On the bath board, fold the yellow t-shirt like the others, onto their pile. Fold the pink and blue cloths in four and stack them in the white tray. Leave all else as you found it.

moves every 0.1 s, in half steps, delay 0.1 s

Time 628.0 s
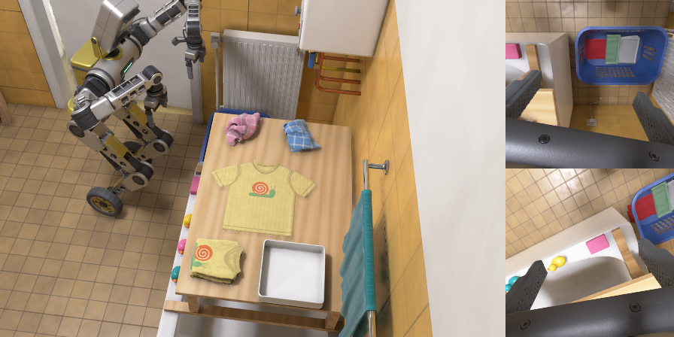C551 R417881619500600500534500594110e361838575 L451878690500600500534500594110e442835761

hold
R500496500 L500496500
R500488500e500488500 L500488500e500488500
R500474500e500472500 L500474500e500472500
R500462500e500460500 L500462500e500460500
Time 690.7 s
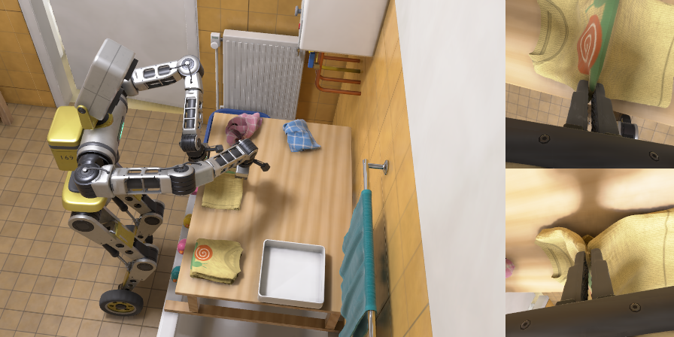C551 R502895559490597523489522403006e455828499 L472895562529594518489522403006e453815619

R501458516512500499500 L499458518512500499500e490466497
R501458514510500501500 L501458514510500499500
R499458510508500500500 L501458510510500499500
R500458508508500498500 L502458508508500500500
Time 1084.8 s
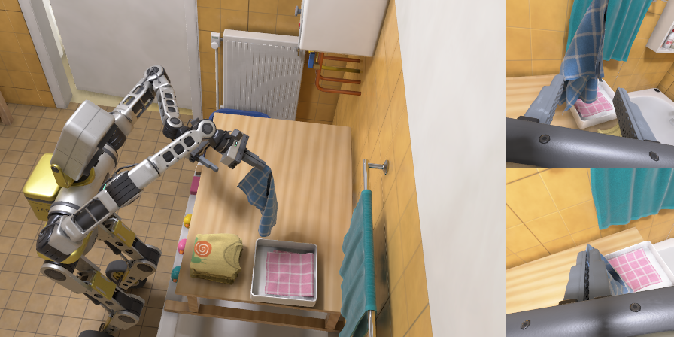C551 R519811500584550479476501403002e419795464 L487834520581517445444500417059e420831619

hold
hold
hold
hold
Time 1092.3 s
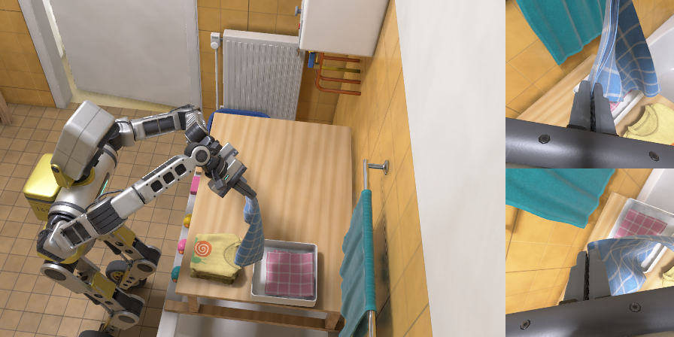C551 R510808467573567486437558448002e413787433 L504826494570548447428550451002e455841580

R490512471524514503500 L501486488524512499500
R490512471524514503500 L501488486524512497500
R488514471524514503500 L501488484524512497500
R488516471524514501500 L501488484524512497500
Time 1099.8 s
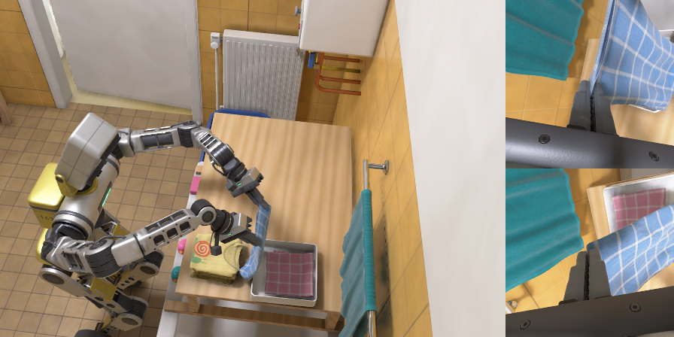C551 R518836446574567496433574507002e413807415 L523838478564563455433574508002e458840557

R530522496498500492500 L530522498498500492500
R530522498501500490500 L530522498498500492500
R530524498501500490500 L530524498498500492500
R528524496499500490500 L530524498499500490500
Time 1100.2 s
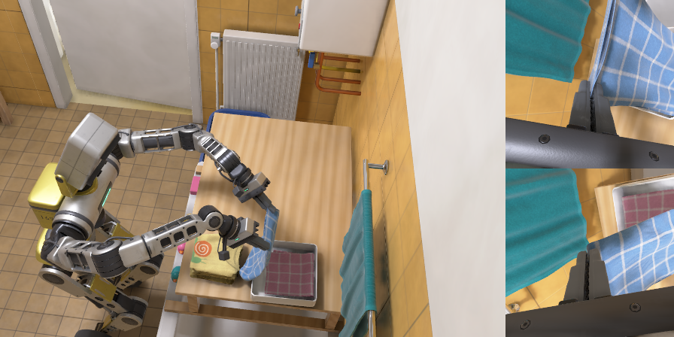C551 R525842445579562495439579507002e417810416 L531843477567558454438578507002e458844557

R528528498498500492500 L530526498499500490500
R528526498498500492500 L530526498498500492500
R530526496501500490500 L528524498498500492500
R530524496501500490500 L528524498501500490500
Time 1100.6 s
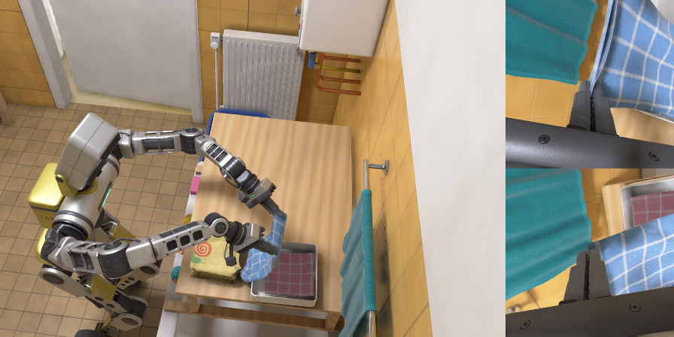C551 R530847444582557495443582506002e420813417 L536848477571554454442581506002e459847556

R528524498499500490500e518528501 L530522498501500490500
R528522498499500490500e518530501 L530524498499500490500
R530524496499500490500e520532501 L530524496499500490500
R528522496499500490500e520532501 L528522498499500490500
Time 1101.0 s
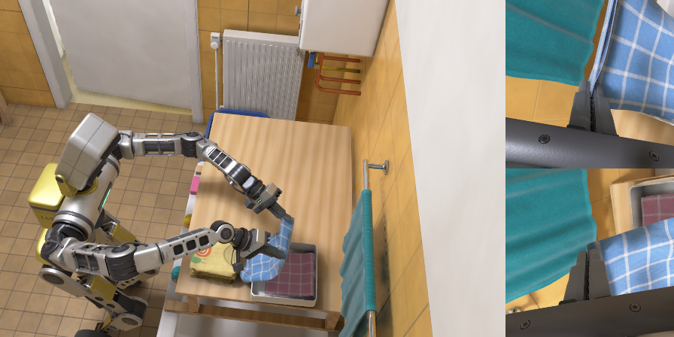C551 R538853443586550495450586505002e424820418 L543854476575548454449586506002e459851554

R524518497500500492500e516528501 L522518499498500492500
R516514499500500494500 L516514499
R508506498 L508504498500500496500
hold
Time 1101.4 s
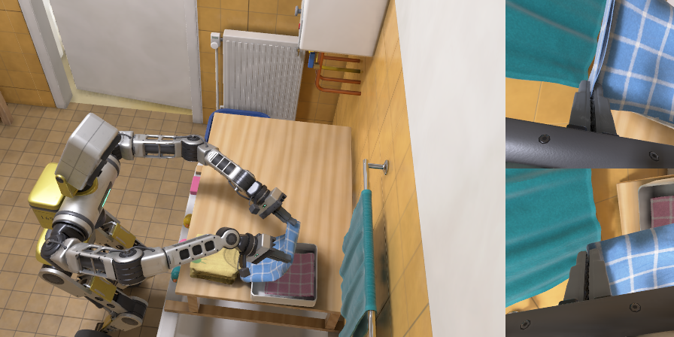C551 R541856443588547495453588505002e426824418 L547857476576544453452588505002e459853553

L500500500
hold
hold
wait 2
R504500498 L504500500
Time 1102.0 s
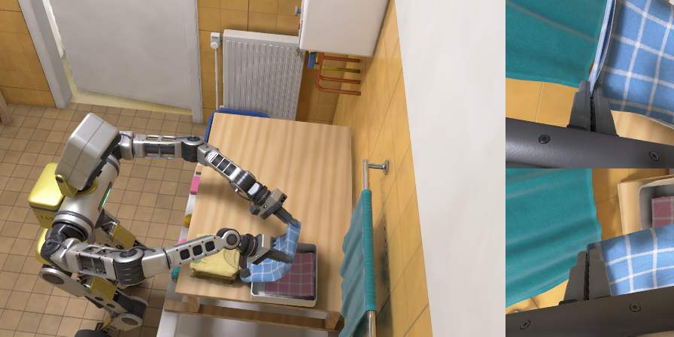C551 R541856443588547495454588505002e426824418 L547857475577544453453588506002e459853553

R508502498500500498500e506512500 L508502500500498498500
R512504499498500496500e508520498 L512504499498498496500
R514506497498500494500 L514506499498500494500
R516506499498500494500 L516506499500500494500
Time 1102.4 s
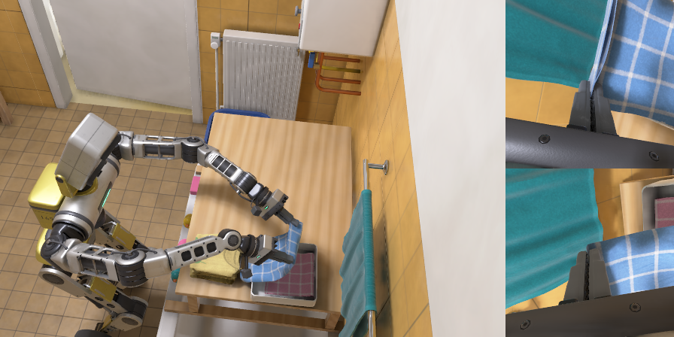C551 R544856442589544494456590505002e428827418 L549857475578542453455589505002e459854552

R516506499500500494500 L516506501500500494500
R514506499500500494500 L516506499498500494500
R514504499498500494500 L514506499498498494500
R512504499498500494500 L512504499500498494500
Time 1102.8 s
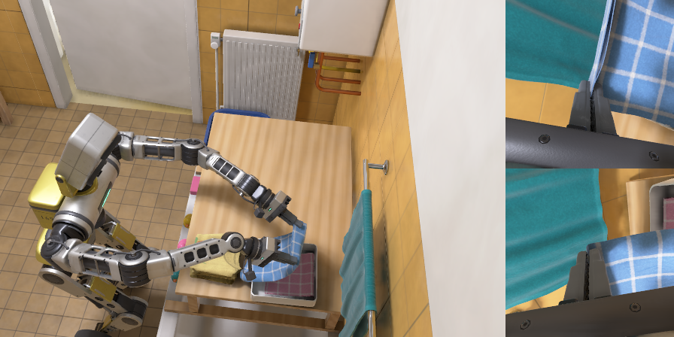C551 R547857442591541494460591504002e429829420 L553859475580538454459591504002e459855550

R508502498 L510502501500500496500
R504500498
R502500500
hold
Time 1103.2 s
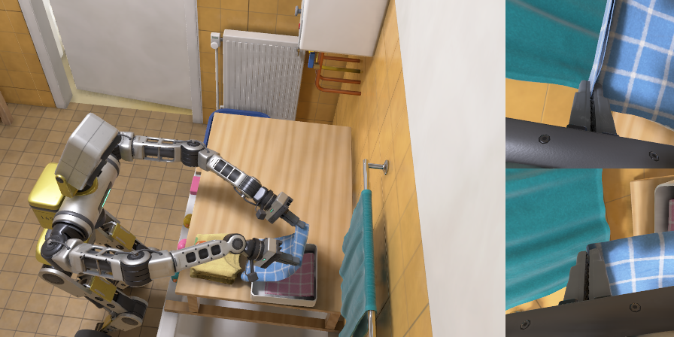C551 R548858442592539494461592504002e430830421 L554859475581537453461592504002e459855549

hold
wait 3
R504500498500500498500 L504500500500500498500
R506500498500500496500e506510500 L506500498
R510502499500502494500e506518500 L510500499500500496500
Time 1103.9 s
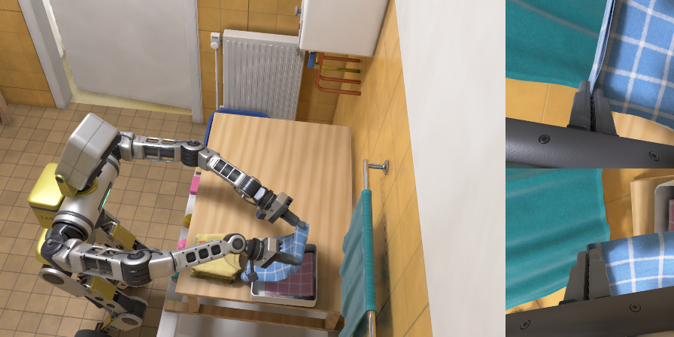C551 R548858442592538494462592504002e430831421 L554859475581536454461592504002e459855548

R512502497500502494500e508520502 L512500499498500492500
R514502499500500494500 L514500499498500492500
R514502499500500494500 L514502499498500494500
R512500499500500494500 L512500499500500494500
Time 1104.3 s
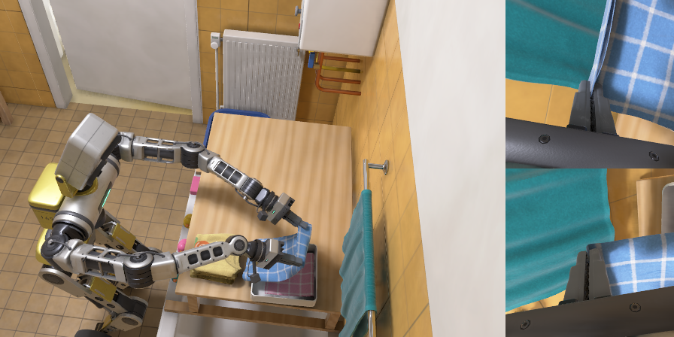C551 R551859442594535494465594504002e432835422 L557859474582532453465594504002e459855547

R510500499 L508500498
R506500498500500498500 L504500498500500498500
hold
hold
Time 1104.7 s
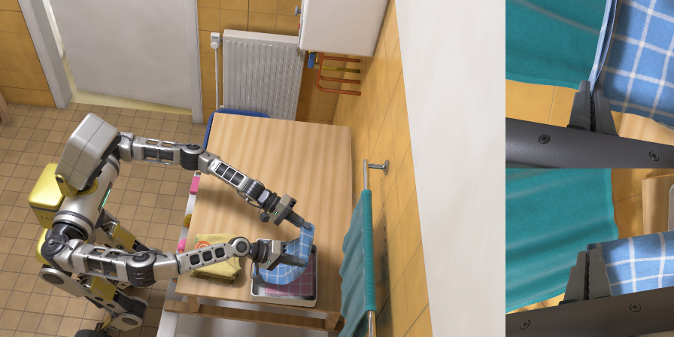C551 R553858441594533494468595504002e432836423 L559859474583530453468595504002e458855545

hold
hold
hold
hold
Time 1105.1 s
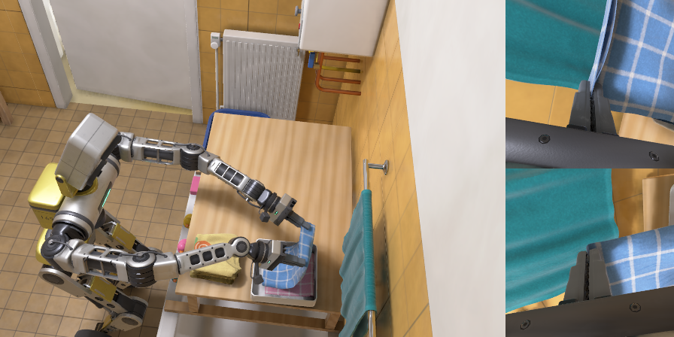C551 R553858442594533494468595504002e432836423 L559859474583530453468595504002e458855545

hold
hold
hold
hold
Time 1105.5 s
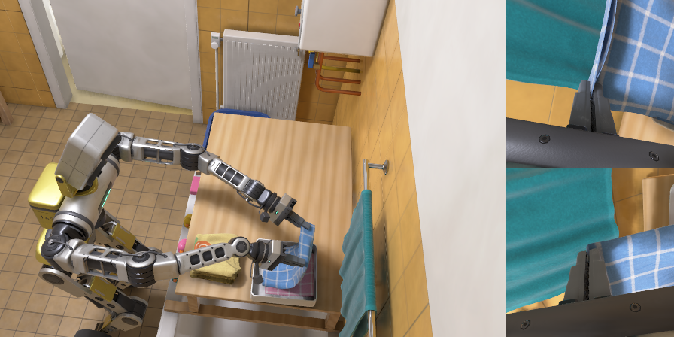C551 R553858442594533494468595504002e432836423 L559859474583530453467594504002e458855545

hold
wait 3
R504508500500500498500 L504506500500500498500
R508516500498500496500 L508516500500500496500
R512528499498500494500e508534500 L514528499498500494500
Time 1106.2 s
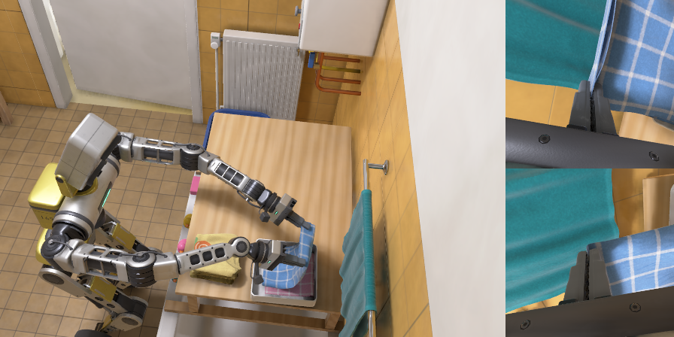C551 R553860442595531494469595504002e433837423 L559861474583529453469595504002e458856545

R514534499498500492500e508550498 L516534499498500492500
R512538497498500492500e508550498 L512536497498500492500
R510538499500498492500e506548498 L508538498500498492500
R508538500500500494500e504546502 L506540500500498494500
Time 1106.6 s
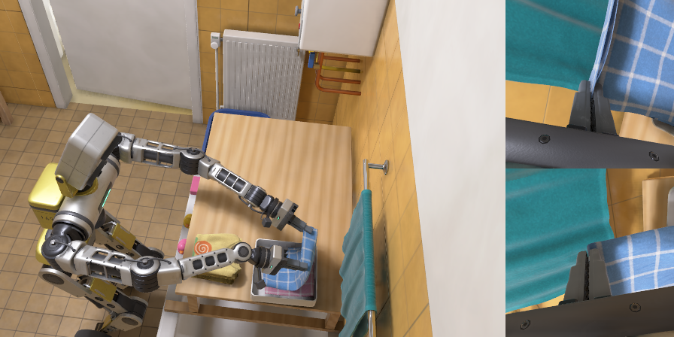C551 R556867441596527494473596503002e434847423 L562867474585525453473596503002e458861543

R504542500e504544502 L506542500
R498538500500500504500e502532498 L500540500500500504500
R492538500501500512500 L490538501501500512500
R482536503503500518500 L480538503503500520500
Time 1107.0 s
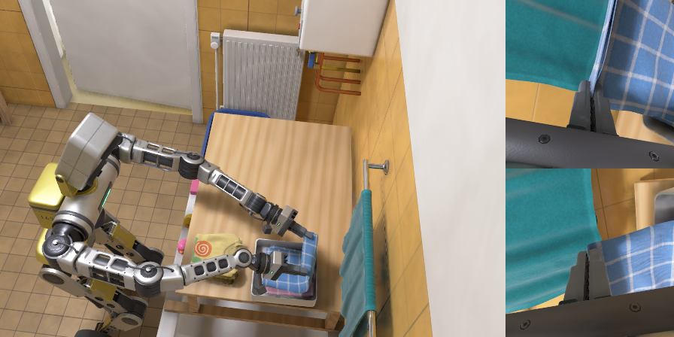C551 R556875441596528494473596503002e435854423 L562876474585525454473596503002e457864542

R472536506503500522500 L472538506503500524500
R468534506503500524500 L468536506503500524500
R468534506503500524500 L466536506503500524500
R468534504503500524500 L468534506503500524500
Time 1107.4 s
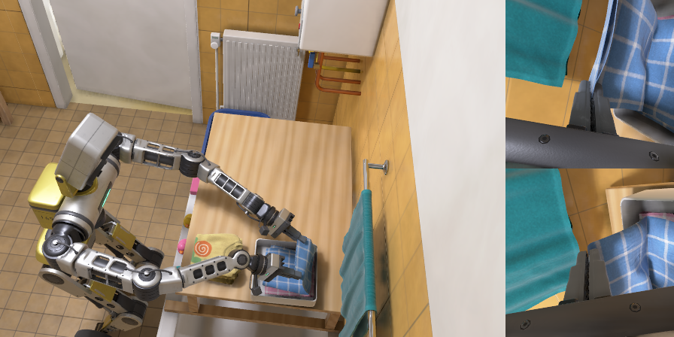C551 R550884443589545495456589505002e434852419 L555885475579542455455589505002e458866547

R468532504503500524500 L468534504501500524500
R468530504503500524500 L466532504501500522500
R468530504501500522500 L466532506503502522500
R474524504501500518500 L474524504503502518500
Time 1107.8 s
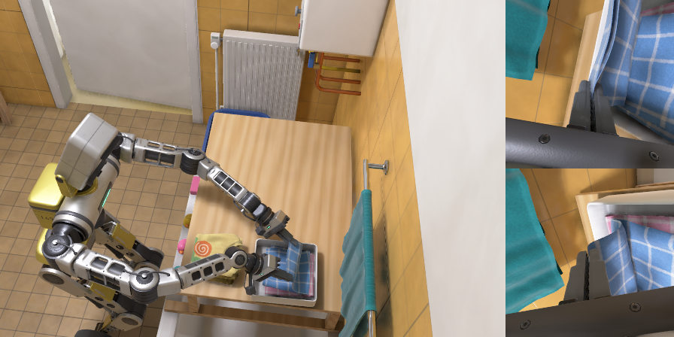C551 R543890443582558496443582507002e433852417 L549891476572553455443582506002e458867551

R480516503501500512500 L480516503501500512500
R490508501502500506500 L490510501
L496504502500500502500
R500502500500500502500 L500502500500500502500
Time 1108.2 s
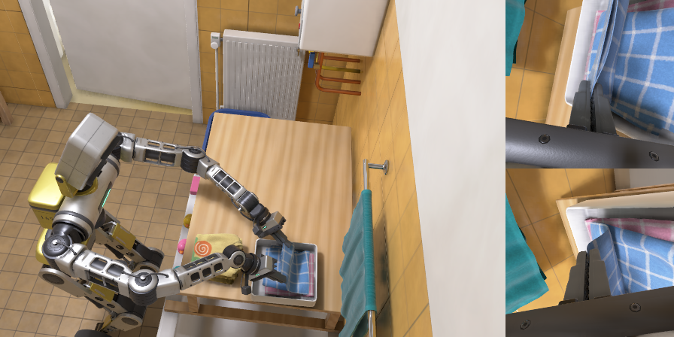C551 R540893444577564496437577507002e432852416 L545894477567559455437577507002e458868552

hold
hold
L500498500
L500500500
R494506502502500504500 L494506502502500504500
